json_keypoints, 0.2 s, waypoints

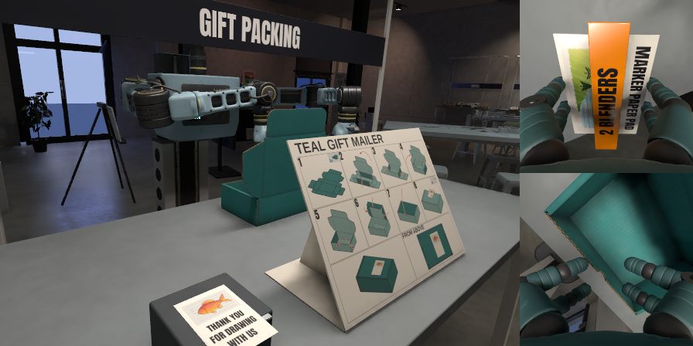R 439 20 107, 5 5 -100, 83 -56 1, 38, tips 19 -27 111, 19 27 111, -19 27 111, -19 -27 111. L 485 338 105, 0 1 -100, -51 -86 -1, 99, tips 19 57 132, 19 -58 132, -19 -58 132, -19 57 132. Base. Camera 1175 -595 349, -75 61 -26, 62 78 3
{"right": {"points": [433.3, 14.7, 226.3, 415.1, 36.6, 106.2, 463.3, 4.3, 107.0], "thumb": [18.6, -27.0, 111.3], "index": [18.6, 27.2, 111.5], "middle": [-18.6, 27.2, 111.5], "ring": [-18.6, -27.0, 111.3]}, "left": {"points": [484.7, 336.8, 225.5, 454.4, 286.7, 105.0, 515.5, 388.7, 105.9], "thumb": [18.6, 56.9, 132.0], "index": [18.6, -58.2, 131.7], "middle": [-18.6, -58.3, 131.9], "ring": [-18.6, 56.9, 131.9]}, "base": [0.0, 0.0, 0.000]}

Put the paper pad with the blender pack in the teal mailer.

{"right": {"points": [431.9, -30.3, 229.0, 420.9, -6.5, 108.3, 465.4, -43.8, 110.9], "thumb": [18.6, -27.1, 111.4], "index": [18.6, 27.7, 111.0], "middle": [-18.6, 27.7, 111.0]}, "left": {"points": [480.8, 323.7, 226.5, 453.4, 281.3, 105.9, 510.7, 368.1, 107.2], "thumb": [18.6, 35.3, 134.5], "index": [18.6, -24.9, 133.8], "middle": [-18.6, -24.4, 133.6], "ring": [-18.6, 24.3, 133.6]}, "base": [0.1, -0.2, 0.000]}
